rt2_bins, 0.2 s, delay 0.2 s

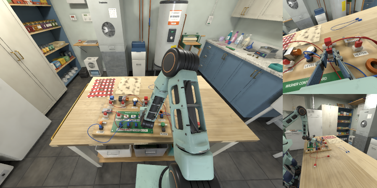R 535 133 61, 88 4 -47, 4 -100 0, 21. Base. Camera 0 140 673, 74 5 -68, 6 -100 0

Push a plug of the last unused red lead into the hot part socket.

0 128 128 126 128 125 128 255 128 128 128
